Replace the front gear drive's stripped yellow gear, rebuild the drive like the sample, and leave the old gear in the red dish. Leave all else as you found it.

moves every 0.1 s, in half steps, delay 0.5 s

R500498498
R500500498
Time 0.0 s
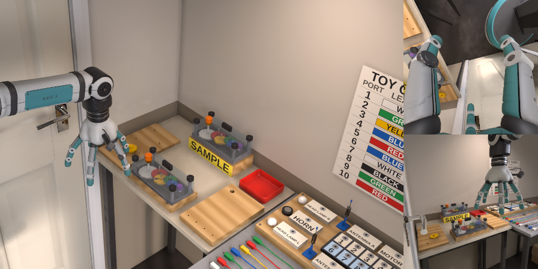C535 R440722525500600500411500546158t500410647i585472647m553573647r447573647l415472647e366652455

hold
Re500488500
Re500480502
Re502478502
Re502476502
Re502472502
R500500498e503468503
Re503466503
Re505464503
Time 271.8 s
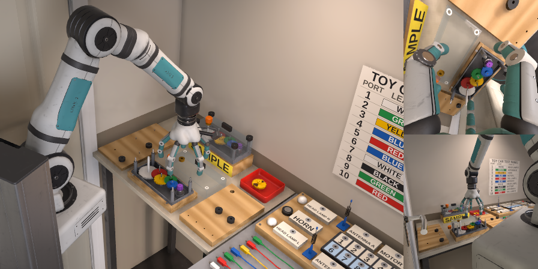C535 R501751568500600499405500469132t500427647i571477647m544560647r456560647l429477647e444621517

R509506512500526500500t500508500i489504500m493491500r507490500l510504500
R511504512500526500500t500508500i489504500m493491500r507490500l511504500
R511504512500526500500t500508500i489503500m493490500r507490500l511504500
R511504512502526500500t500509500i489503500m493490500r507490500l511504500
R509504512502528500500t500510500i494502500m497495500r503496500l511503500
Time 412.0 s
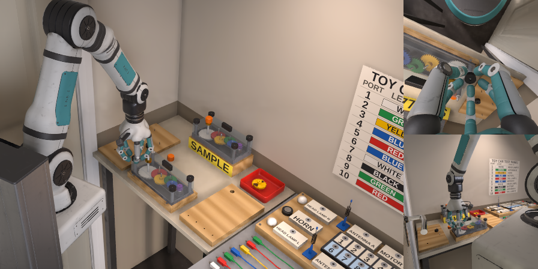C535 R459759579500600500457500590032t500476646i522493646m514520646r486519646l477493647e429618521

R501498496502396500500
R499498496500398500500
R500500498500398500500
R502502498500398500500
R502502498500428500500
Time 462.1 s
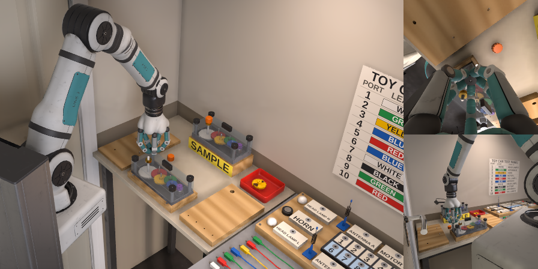C535 R473760592499600500578500437018t500483645i515492645m511513646r488513646l483496646e437625531

Rt500499500i501500500m500501500r499500500l500499500
Rl500499500
Ri501501500m500501500r499500500l499499500
Rt500499500i501501500
Rt500497500i503500500m501502500r498502500l498499500
Rt500493500i506500500m503506500r497505500l495498500
Rt500495500i507500500m503506500r498506500l495497500
Rt500496500r499506500
Rr500504500
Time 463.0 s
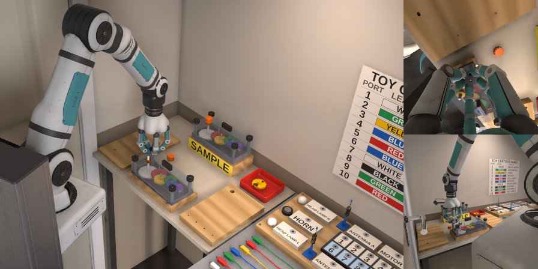C535 R473760592499600500579500438022t500481646i517491646m512515646r486513646l481495646e437625531

hold
R502494498l499500500
R502478498r501501500
R502460500500498500500
R515456511500478500500
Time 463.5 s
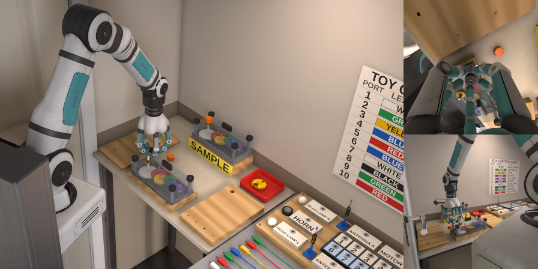C535 R473760592499600500579500438035t500474646i524491646m515520646r484520646l476492646e437625531

R530462526502452500500
R548496542500428500500
R559532552500410500500
R553562545500404500500
R540576532502408500500
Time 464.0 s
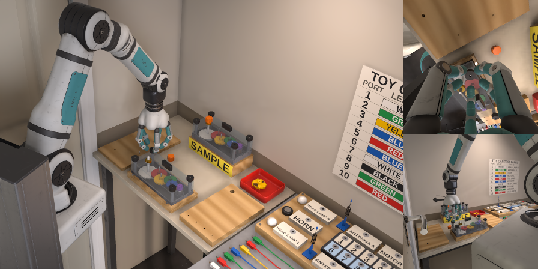C535 R474754593499600500580500440036t500474646i524491646m515521646r485521646l475492646e435623528

R522570518502428500500
R510554506502452500500
R502530500502476500500
hold
hold
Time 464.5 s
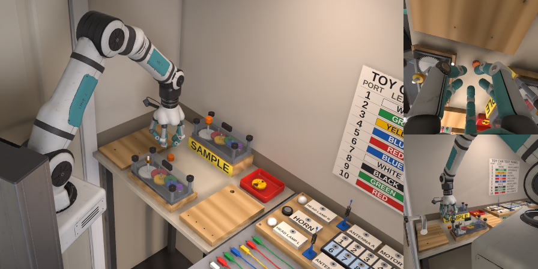C535 R487763605499600499598501521036t500474646i524491646m515521646r485521646l475492646e445635540

hold
hold
hold
hold
R500500498
